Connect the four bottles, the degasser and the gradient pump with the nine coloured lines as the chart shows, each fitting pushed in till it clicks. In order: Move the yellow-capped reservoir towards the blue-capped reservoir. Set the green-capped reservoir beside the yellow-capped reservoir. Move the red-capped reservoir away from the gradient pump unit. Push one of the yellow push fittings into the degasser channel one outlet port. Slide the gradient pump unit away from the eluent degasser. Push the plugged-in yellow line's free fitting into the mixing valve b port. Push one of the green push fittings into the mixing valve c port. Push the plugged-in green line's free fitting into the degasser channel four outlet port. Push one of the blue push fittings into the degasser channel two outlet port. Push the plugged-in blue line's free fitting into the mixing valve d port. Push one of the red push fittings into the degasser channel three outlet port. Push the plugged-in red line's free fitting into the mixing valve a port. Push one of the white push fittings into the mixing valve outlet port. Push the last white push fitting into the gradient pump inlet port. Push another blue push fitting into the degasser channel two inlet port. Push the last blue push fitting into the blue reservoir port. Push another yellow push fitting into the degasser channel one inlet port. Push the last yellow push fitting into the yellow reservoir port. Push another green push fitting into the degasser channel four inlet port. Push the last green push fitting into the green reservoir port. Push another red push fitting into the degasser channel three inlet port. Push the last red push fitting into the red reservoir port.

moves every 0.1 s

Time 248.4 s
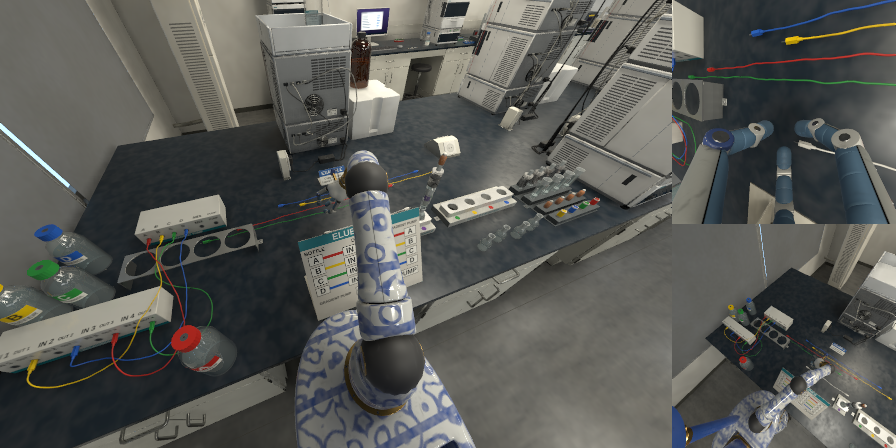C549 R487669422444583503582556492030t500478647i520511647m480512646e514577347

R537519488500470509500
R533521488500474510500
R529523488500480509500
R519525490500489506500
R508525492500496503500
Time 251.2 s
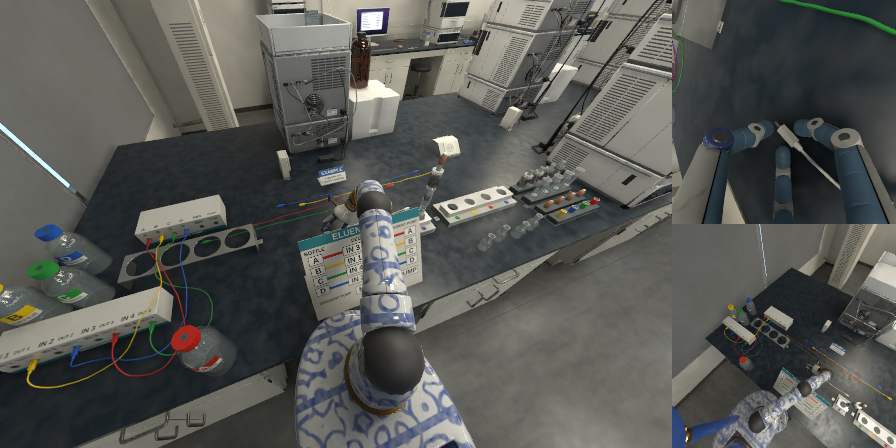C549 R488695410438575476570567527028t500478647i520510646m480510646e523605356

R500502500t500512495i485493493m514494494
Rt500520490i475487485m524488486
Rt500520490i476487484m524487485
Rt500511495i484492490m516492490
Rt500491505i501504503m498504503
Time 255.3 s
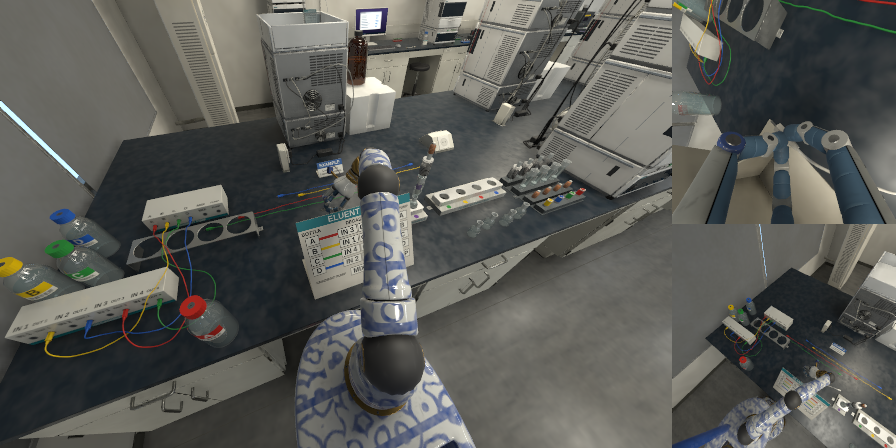C549 R487657410438574476570567527000t500497639i510502643m490502643e521581352

B481503500
B494504500
B500509500
B501516500
B502524500
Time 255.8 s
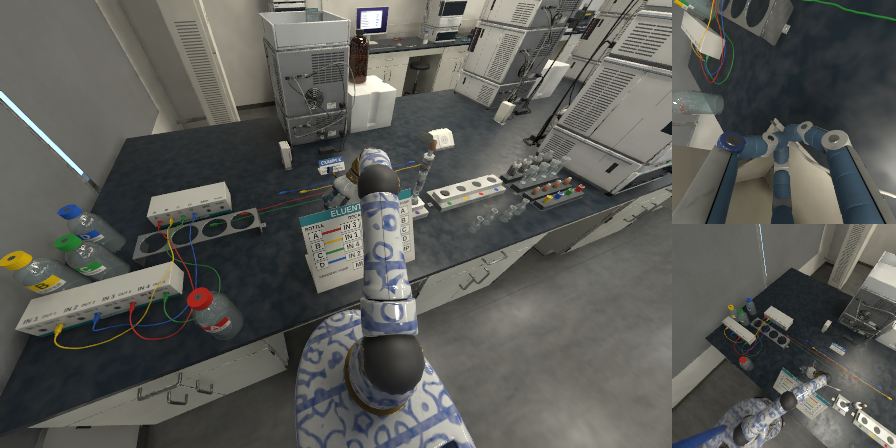C549 R487657410438574476569567527000t500497639i510502643m490502643e522581350

B502531500
B503538500
B504544500
B504550500
B504554500
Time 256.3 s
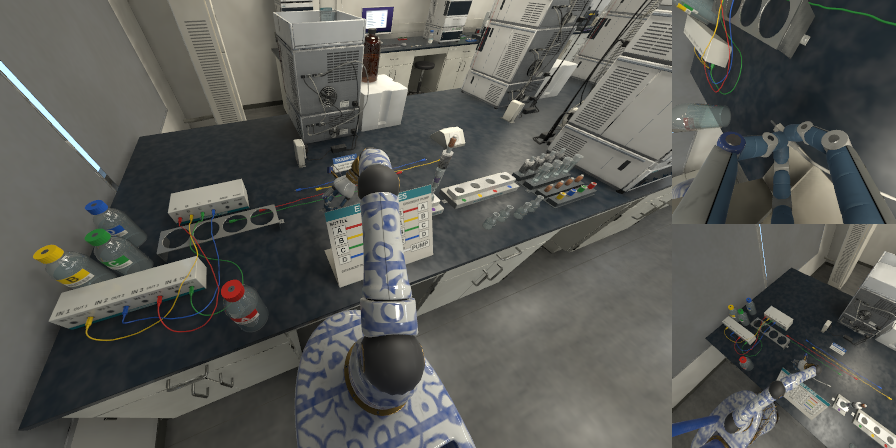C549 R487658410438574476569567527000t500497639i510502643m490502643e524581350

B504558500
B504560500
B504561500
B505561500
B505561500
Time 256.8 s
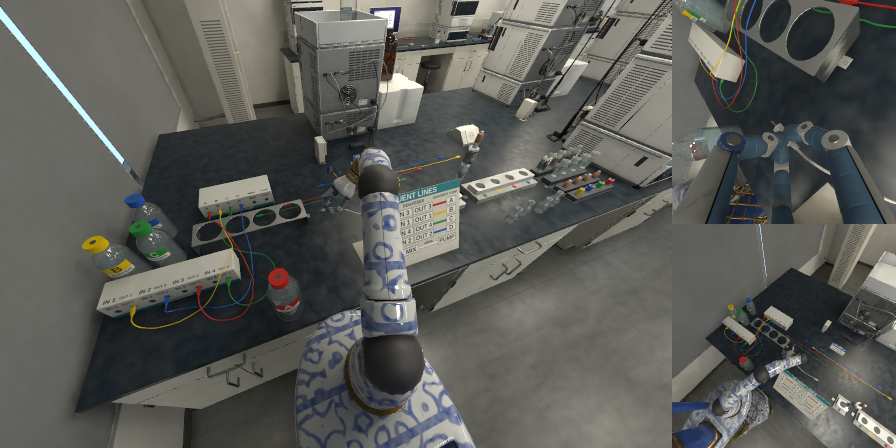C549 R487657410438574476570567527000t500497639i510502643m490502643e521581349

B504559500
B503556500
B503551500
B504546500
B503541500
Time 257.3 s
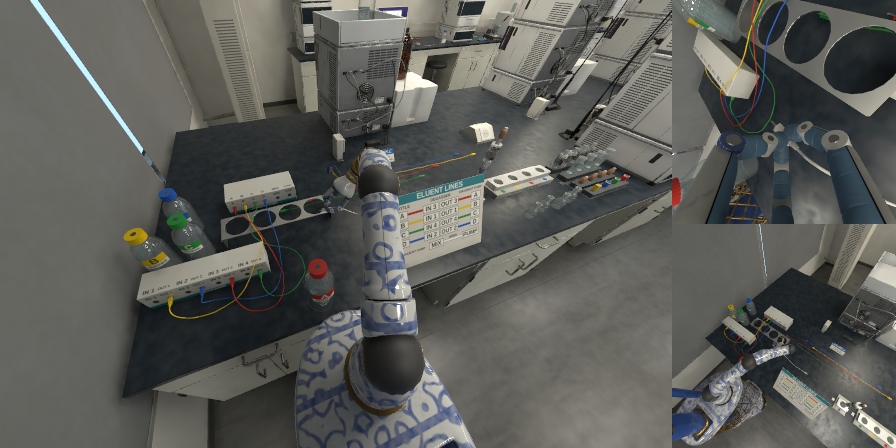C549 R488657410438575476570567527000t500497639i510502643m490502643e523581350

B502534499
B502527499
B502519500
B501511500
hold
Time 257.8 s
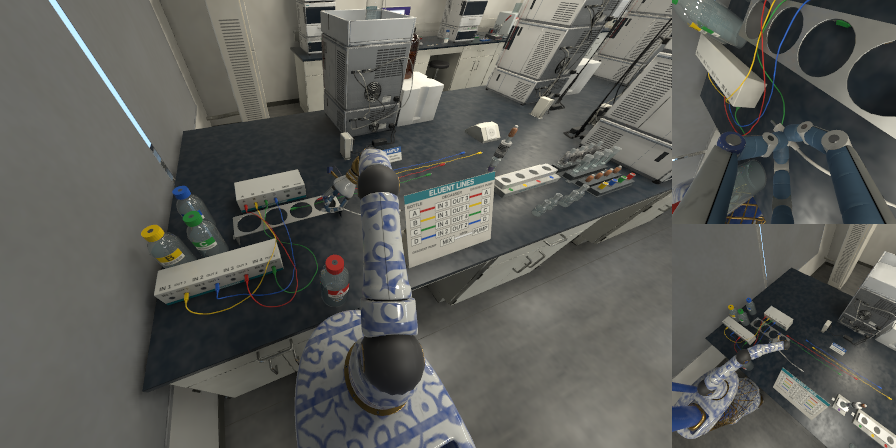C549 R488657410438575476570567527000t500497639i510502643m490502643e522581349

hold
hold
hold
hold
hold
R500501500
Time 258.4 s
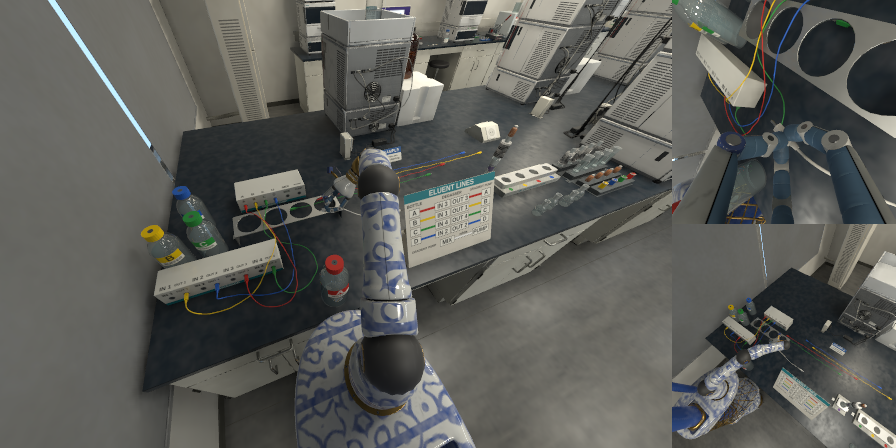C549 R488658410438574476570567527000t500497639i510502643m490502643e521581349

R500506500e500507500
R500514500e500515500
R500522500e500521500
R500526500e500523501
R500524500e500522501
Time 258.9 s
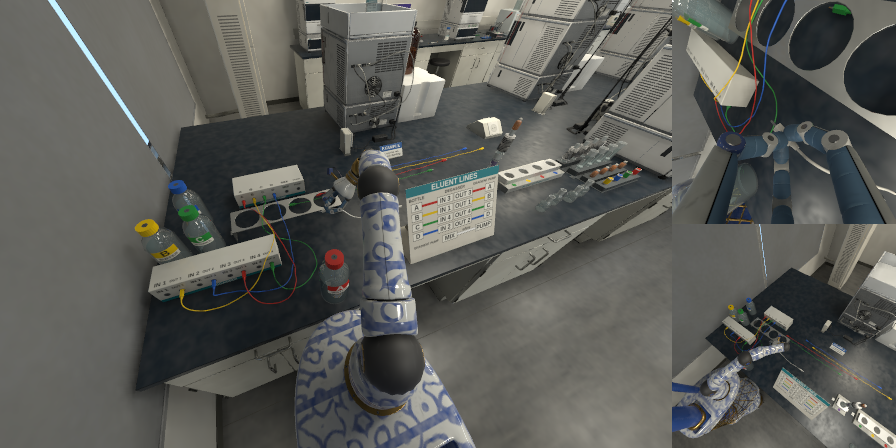C549 R487659410438574476570567527000t500497639i510502643m490502643e521581350

R500521500e500520500
R500518500e500519499
R500519500e500520499
R500516500e500519499
R500510499e500513499
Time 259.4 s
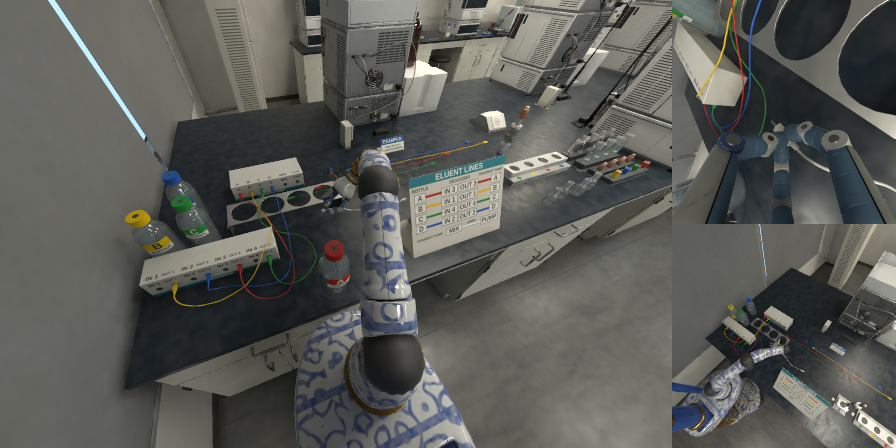C549 R487658410438574476570567527000t500497639i510502643m490502643e521580349

hold
hold
hold
hold
R501500501
R502500504503497500500
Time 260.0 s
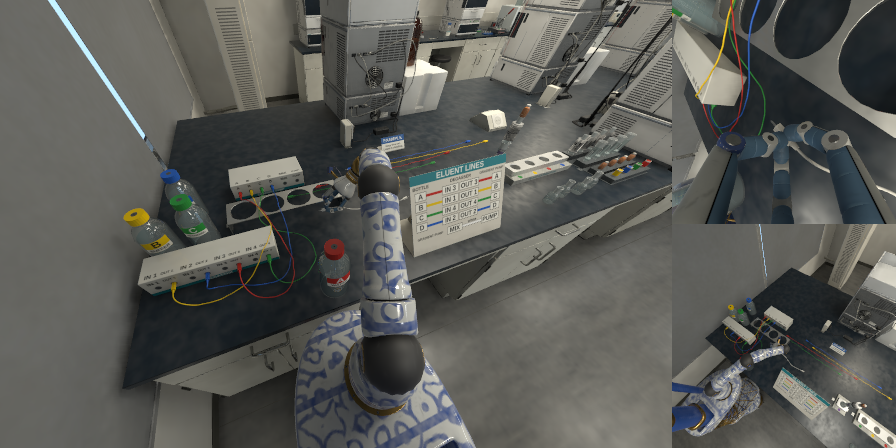C549 R488657410438574476570567527000t500497639i510502643m490502643e521581349

R503500506508493501500
R503500508513489502500
R503499508517485503500
R503499508521481502500
R501498508523478502500
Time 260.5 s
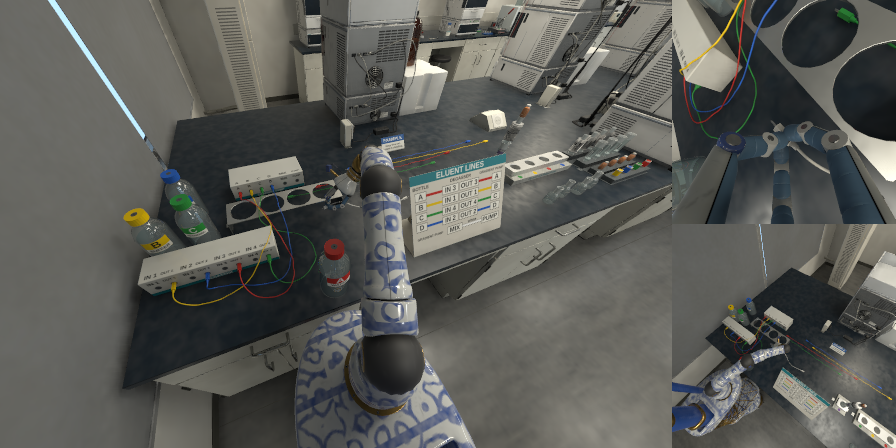C549 R489657414440578481558558557000t500497639i510502643m490502643e522581349

R500497508524477502500
R500496509524477501500
R500496509523477500500
R499496509523477500500
R498496510523477500500
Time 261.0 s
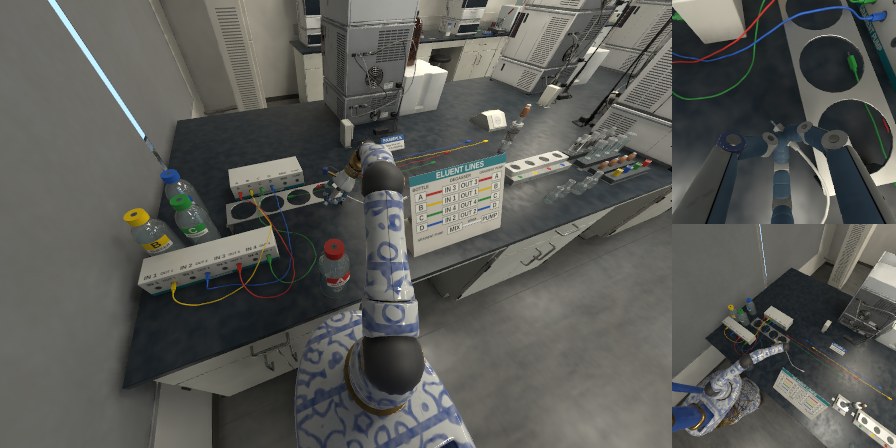C549 R489656419444582491523526594000t500497639i510502643m490502643e523577348

R498495510522476499500
R497494511522476498500
R497494512522476498500
R495493512522476497500
R495493513521475496500
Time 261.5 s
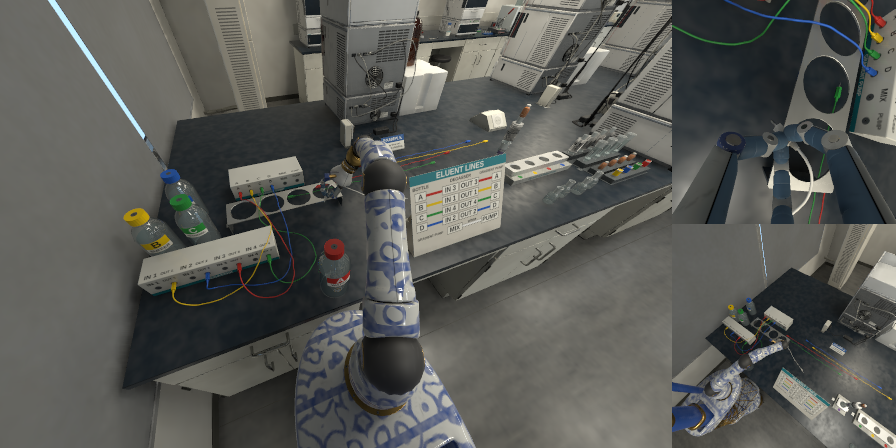C549 R487653425448586501479486597000t500497639i510502643m490502643e523576347

R494492514521475496500
R494492514521475496500
R493492514521475495500
R492492513520475494500
R491492514520476493500
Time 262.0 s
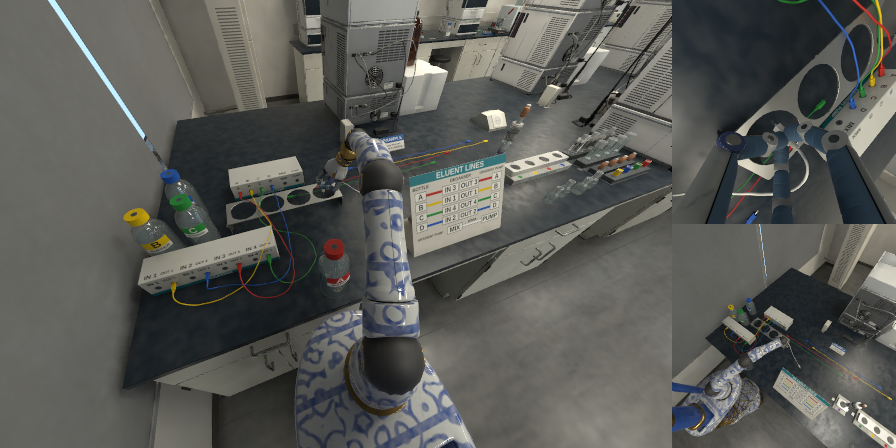C549 R484649433453588511437458566000t500497639i510502643m490502643e521576347

R491492514519476493500
R489492514519475492500
R489493513519475492500
R488493513519475491500
R488493513519475490500
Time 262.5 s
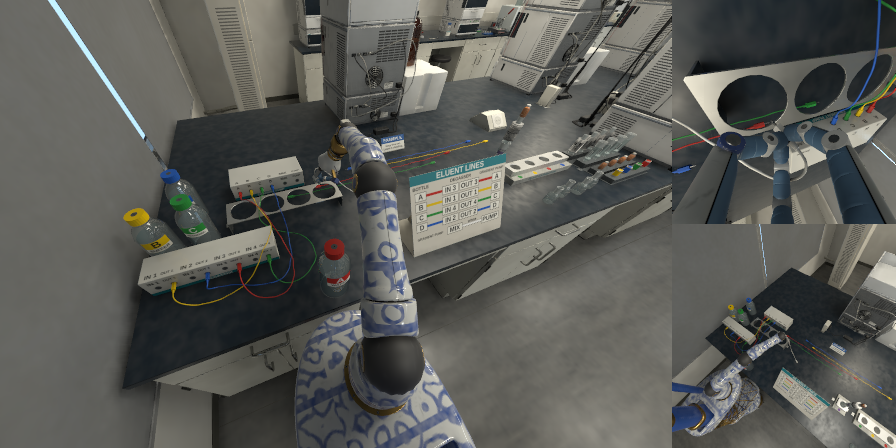C549 R478645440459589521412455514000t500497639i510502643m490502643e518578348

R488494512518474490500
R487494511518474489500
R486496510517475489500t500515490i469486473m531486473
R485496510517476488500
R485498509517475487500
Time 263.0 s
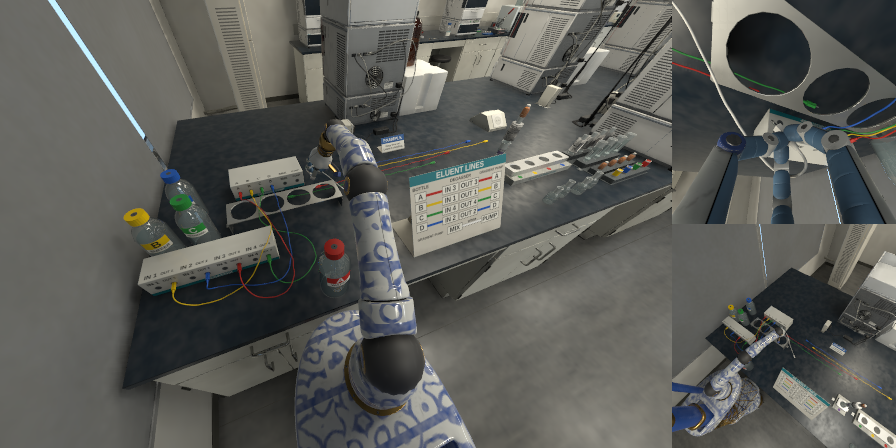C549 R471643446464588531411478459000t500497639i510502643m490502643e513580348

R485498508517475487500
R484500506516475487500
R484501505515475486500
R483502505515476485500
R482503504515476485500
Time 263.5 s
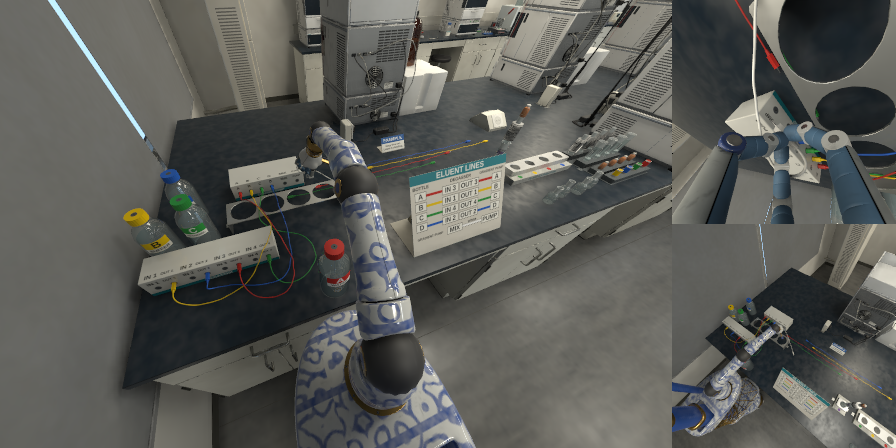C549 R463643450469586540439515422000t500497639i510503643m490503643e508581348

R482504503515476484500
R483505502515476483500
R482507501514476483500
R481508500513476483500
R479512500513477482500
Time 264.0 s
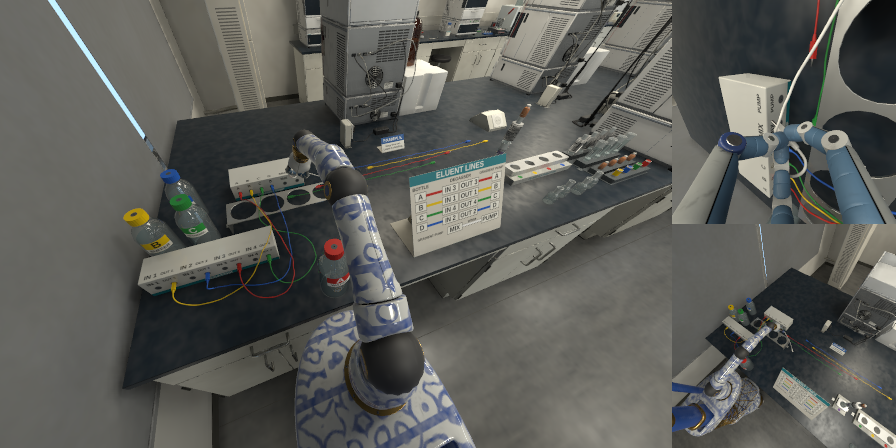C549 R454646451475583550488548413000t500497639i510503643m490503643e502581347

R477515500513478482500
R476520500511481484500
R476523501508485487500
R480525502505491493500
R487524503
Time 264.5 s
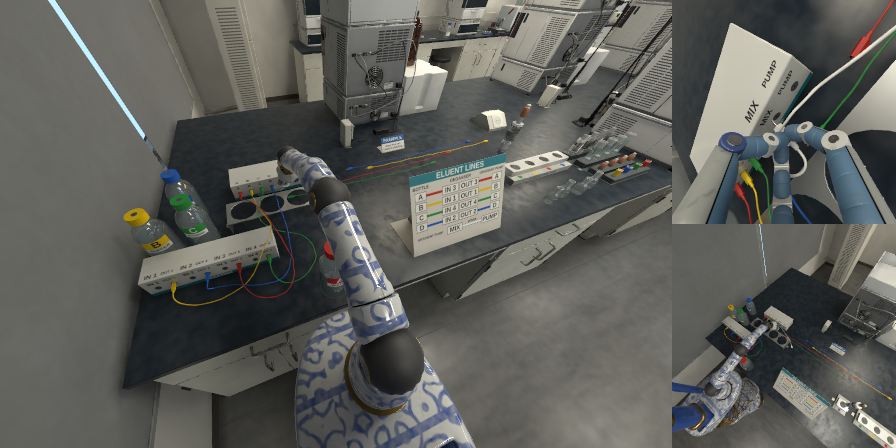C549 R443656452479580556527560424000t500497639i510503643m490503643e493589347

R494518503501500500500
R496511503
R498505501
hold
hold
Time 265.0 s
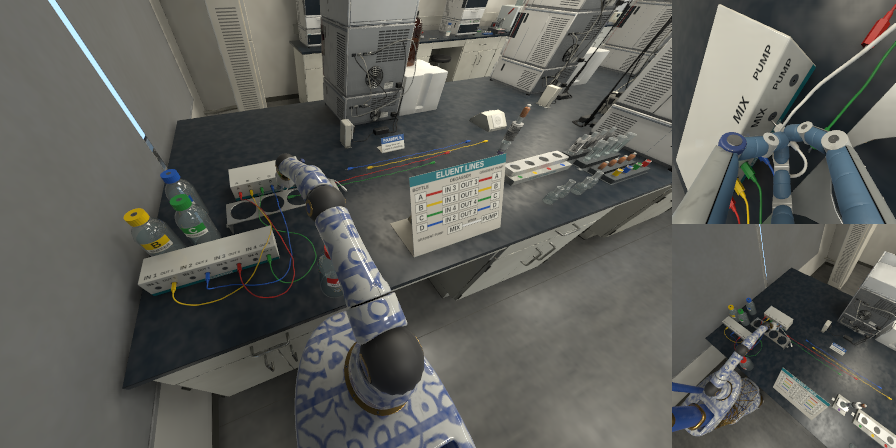C549 R440663453479580557528560425000t500497639i510503643m490503643e492594348

hold
hold
R501491500
R503481499
R507471498
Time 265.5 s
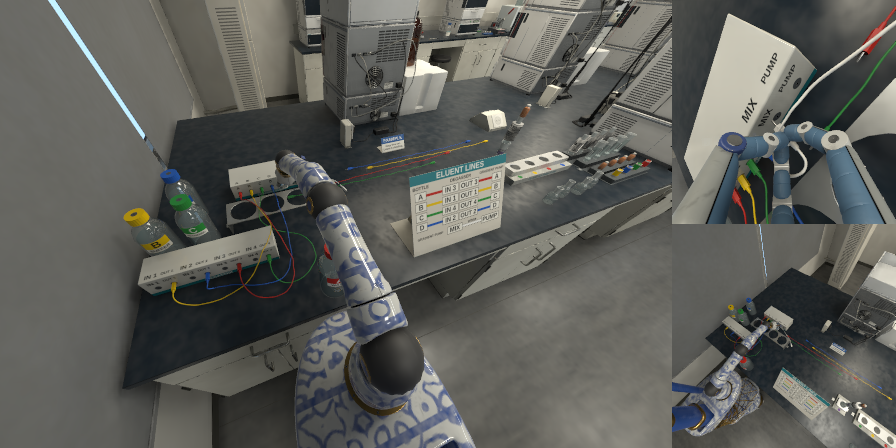C549 R441658453479579557528561425000t500497639i510503643m490503643e492592347

R511463497
R516458496499503502500e510469491
R521456495498507505500
R521460494496513509500
R521466495495517512500
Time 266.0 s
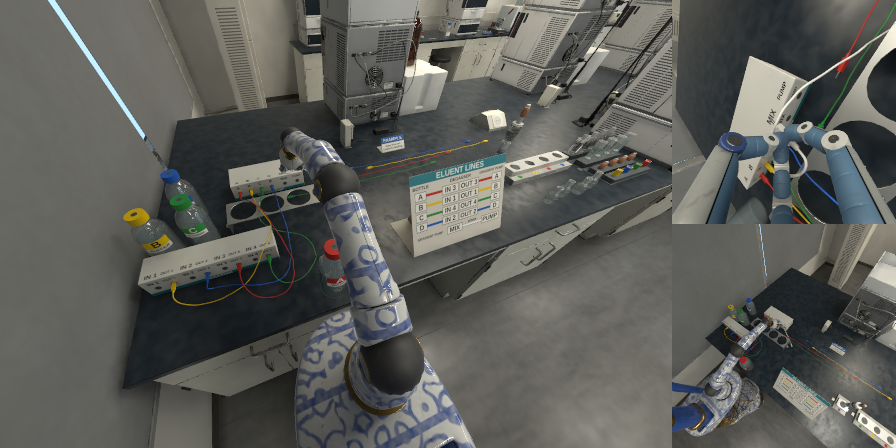C549 R450637450479579557511560421000t500497639i510503643m490503643e498576343

R519472496494520514500
R517476495494521515500
R516478495494521515500
R517478496494520515500
R517478496494520515500
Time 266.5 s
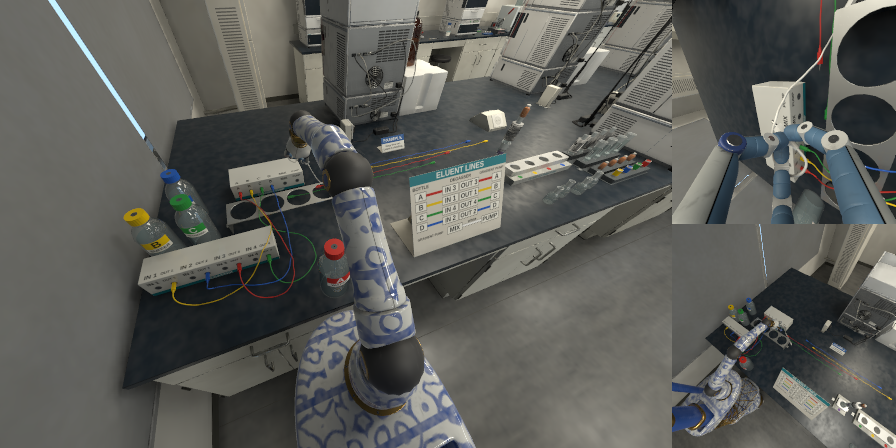C549 R459624448478579557465548420000t500497639i510503643m490503643e503566338

R517479495494521515500
R517478494494521515500
R517478494494521515500
R517478495494520514500
R517478494494520514500
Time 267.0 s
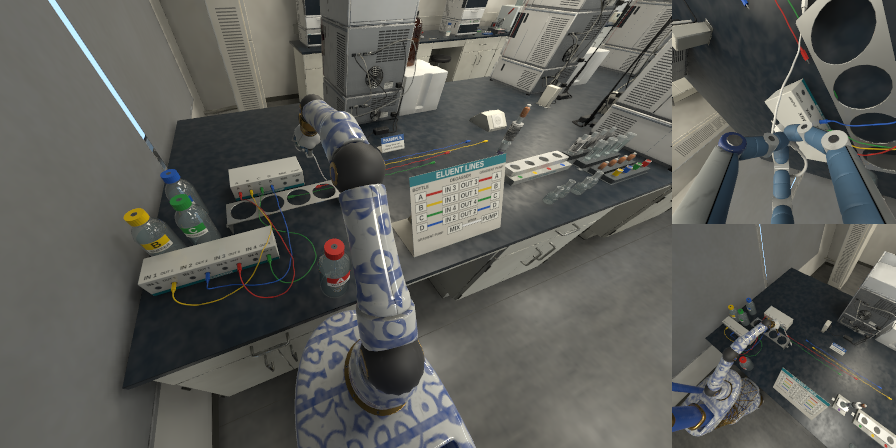C549 R468613446479579557426525437000t500497639i510503643m490503643e507559333

R516478494494521515500
R516478493494521515500
R516478493494521515500
R515477493494520514500
R515476493494520514500
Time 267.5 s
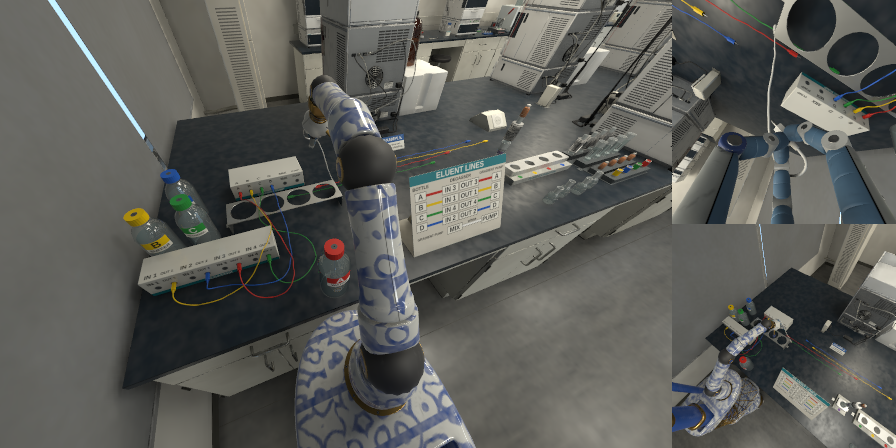C549 R476601442479580557405496469000t500498639i510503643m490503643e510553328

R514477492494521515500
R515477492495521515500
R514477491495521515500
R513476491494521515500
R512476491494520515500
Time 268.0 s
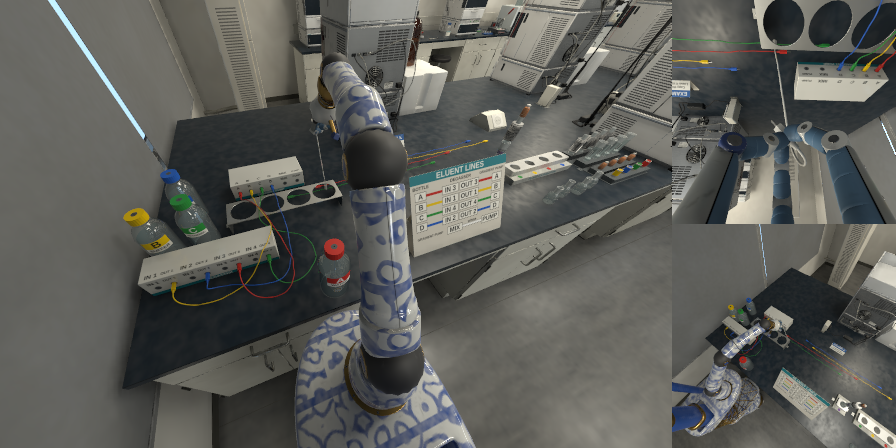C549 R484588438479579557406468509000t500498639i510503643m490503643e512548323

R512476491494520515500
R513476490494521514500
R512474489494521514500
R512472488494520514500
R513468485495519514500
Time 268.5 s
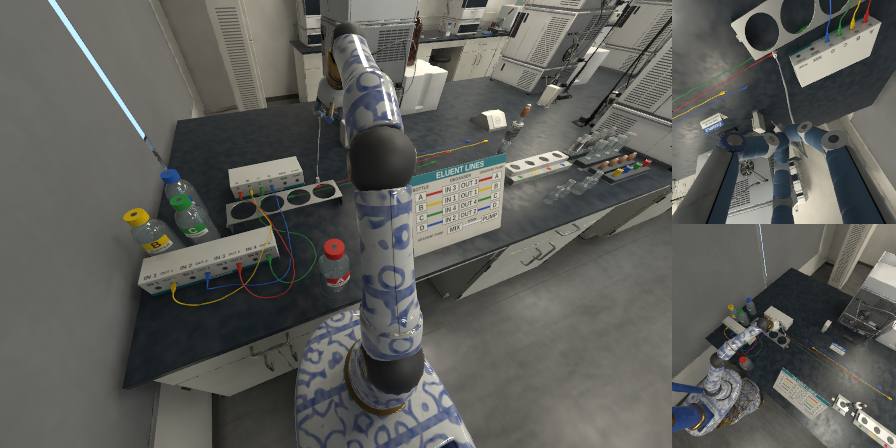C549 R490575432479580557427448546000t500498639i510503644m490503643e513545318

R514465483496517512500
R514465482497512508500
R512467483498506505500
R509472486
R506479489
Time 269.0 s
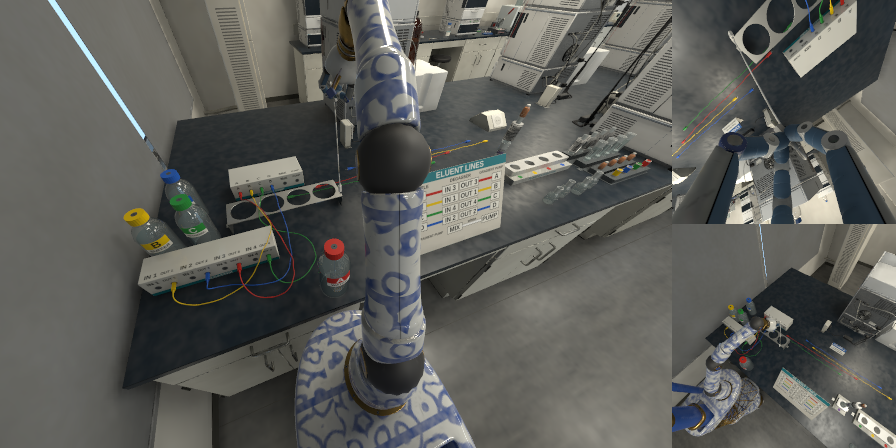C549 R496558424478579557441443557000t500498639i510503644m490503643e516542314

R504487493499500500500
R503491495
hold
R500499499
R500500500
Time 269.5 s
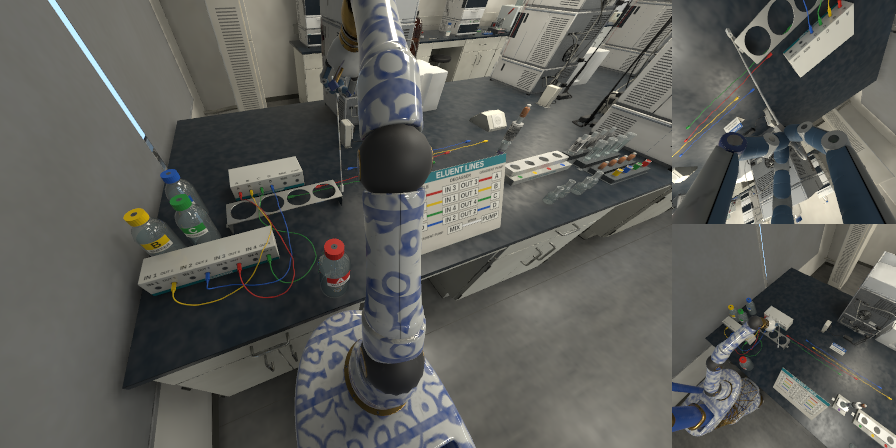C549 R497555422478580556442443558000t500498639i510503644m490503643e516542314

hold
hold
hold
hold
hold
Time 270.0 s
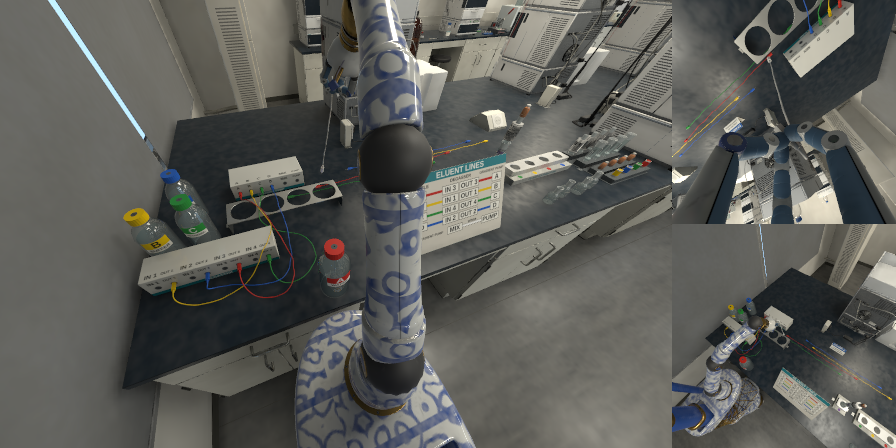C549 R497555422478580556442443558000t500498638i510503644m490503643e516542314

hold
hold
hold
hold
hold
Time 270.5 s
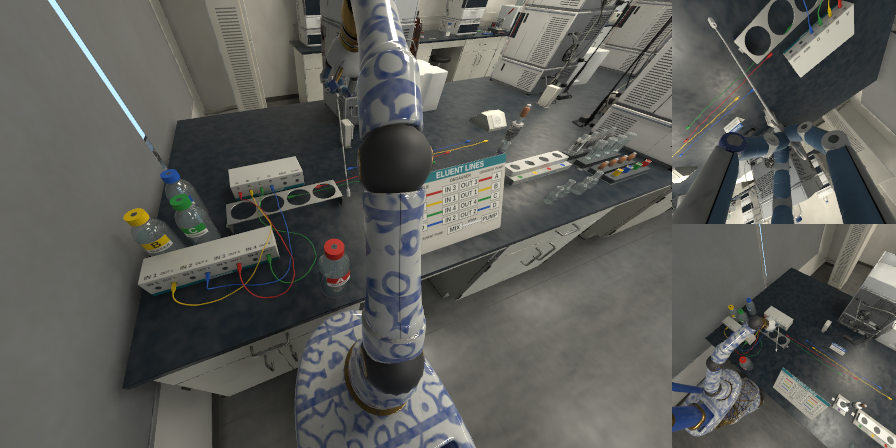C549 R497555422478580556442443558000t500498639i510503644m490503643e516542314

hold
hold
hold
hold
hold
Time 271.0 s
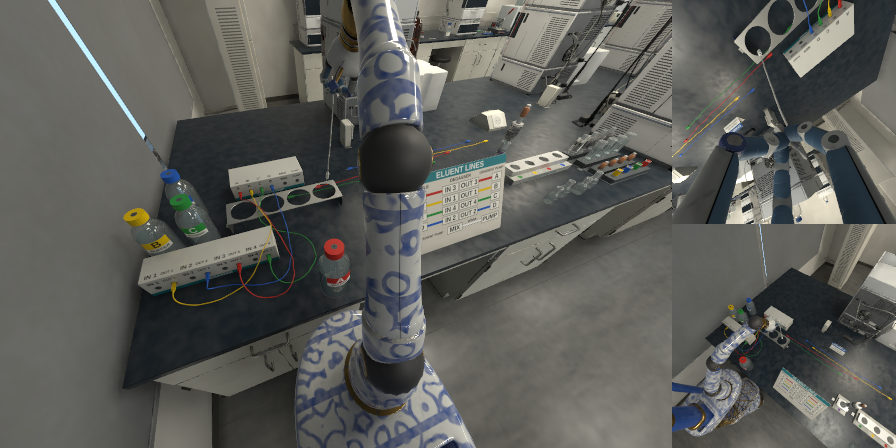C549 R497555422478580556442443558000t500498639i510503644m490503643e516542314

hold
hold
hold
hold
hold
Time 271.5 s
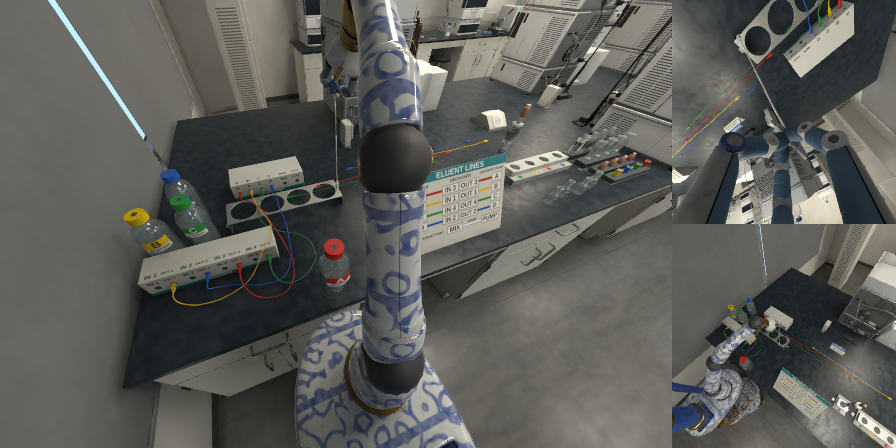C549 R497555422478580556442443558000t500498639i510503644m490503643e516542314

hold
hold
hold
hold
hold
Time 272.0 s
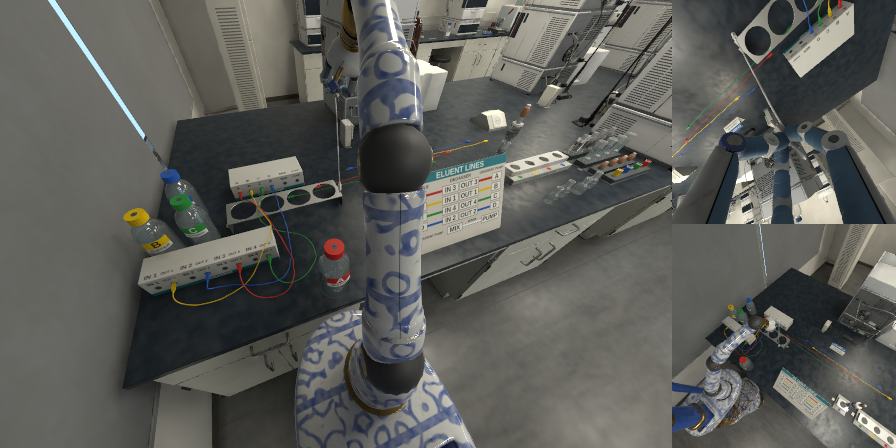C549 R497555422478580556442443558000t500498639i510503644m490503643e516542314

hold
hold
hold
hold
hold
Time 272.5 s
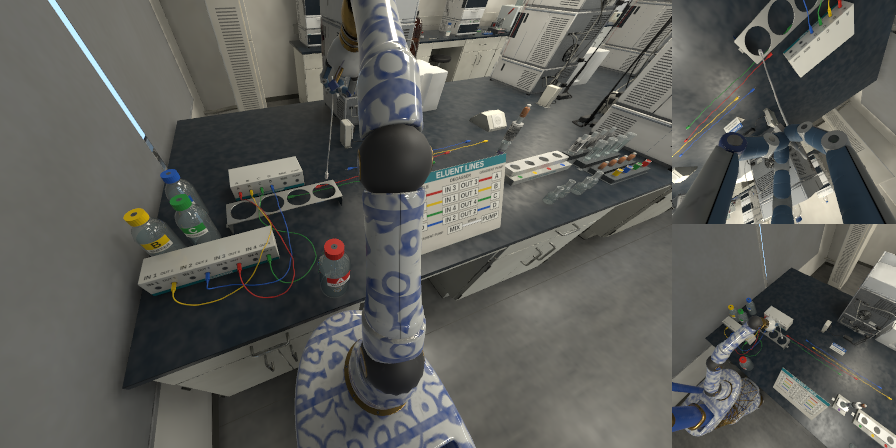C549 R497555422478580556442443558000t500498639i510503644m490503643e516542314

hold
hold
hold
hold
hold
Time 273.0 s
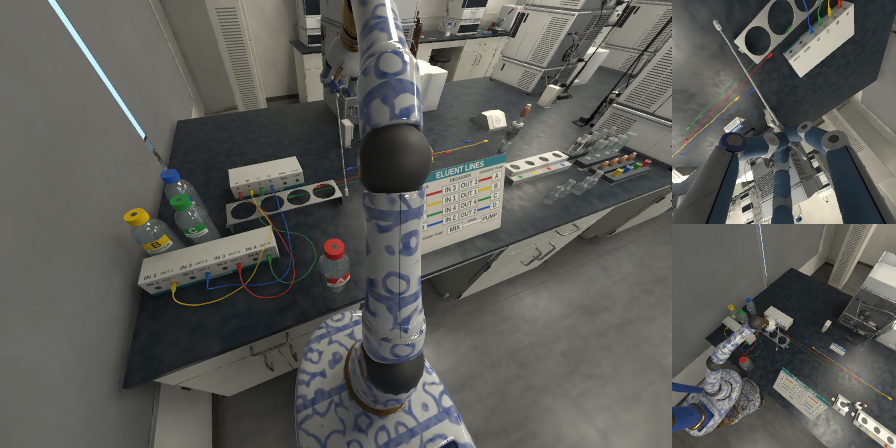C549 R497555422478580556442443558000t500498639i510503644m490503643e516542314

hold
hold
hold
hold
hold
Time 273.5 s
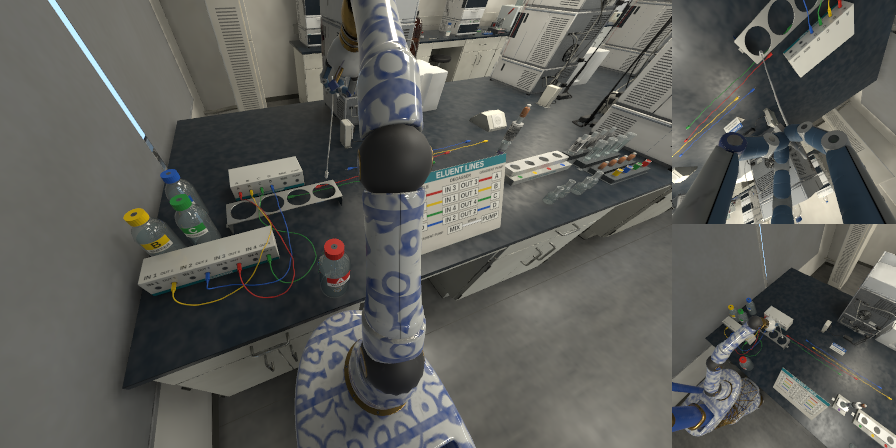C549 R497555422478580556442443558000t500498639i510503644m490503643e516542314

hold
hold
hold
hold
hold
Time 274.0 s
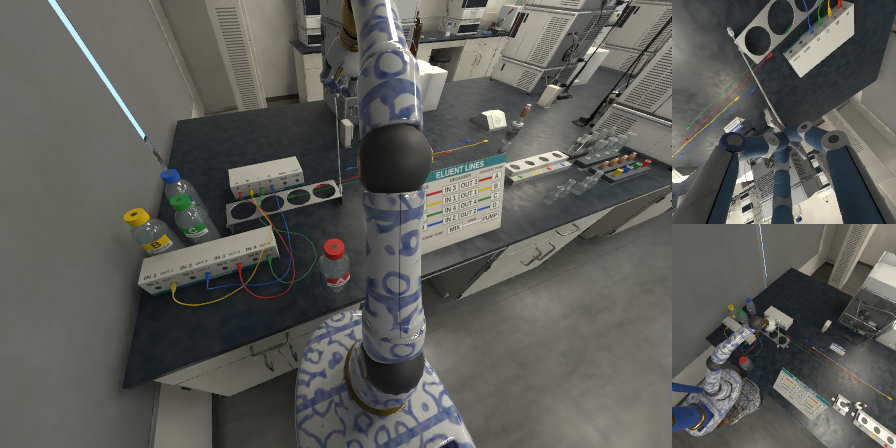C549 R497555422478580556442443558000t500498639i510503644m490503643e516542314

hold
hold
hold
hold
hold
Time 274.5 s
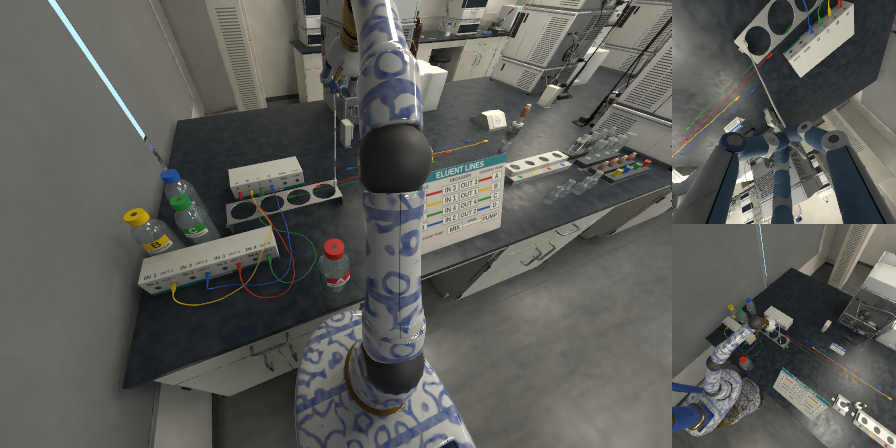C549 R497555422478580556442443558000t500498639i510503644m490503643e516542314

hold
hold
hold
hold
hold
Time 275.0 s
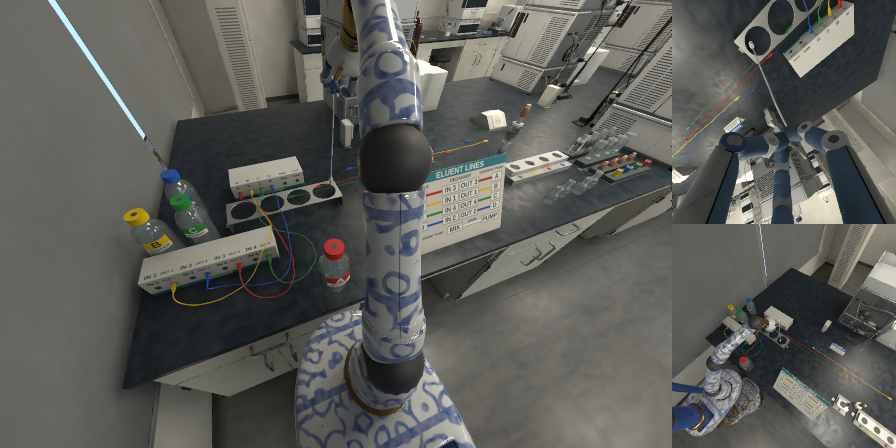C549 R497555422478580556442443558000t500498639i510503644m490503643e516542314

hold
hold
hold
hold
hold
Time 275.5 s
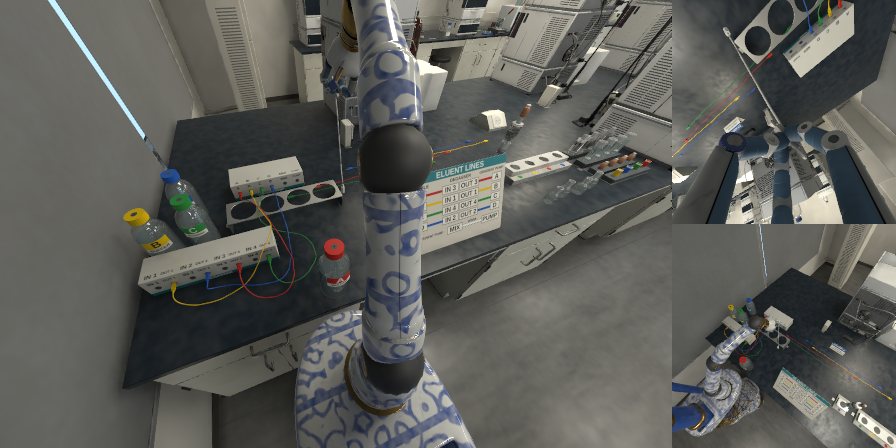C549 R497555422478580556442443558000t500498639i510503644m490503643e516542314

hold
hold
hold
hold
hold
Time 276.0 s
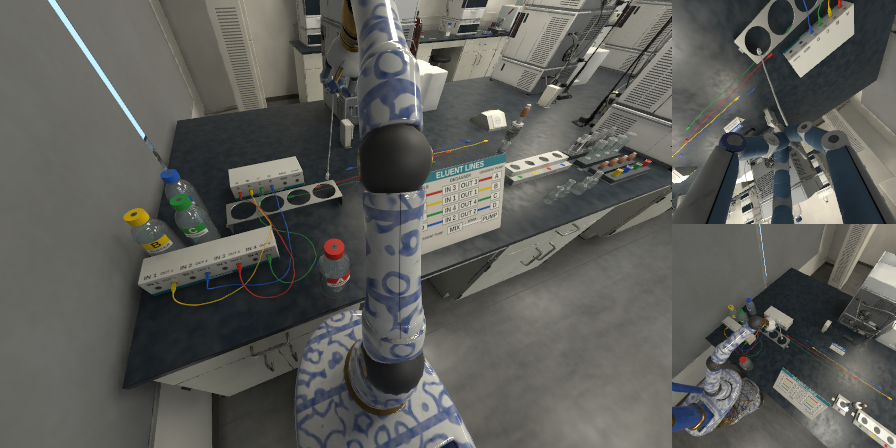C549 R497555422478580556442443558000t500498639i510503644m490503643e516542314

hold
hold
hold
hold
hold
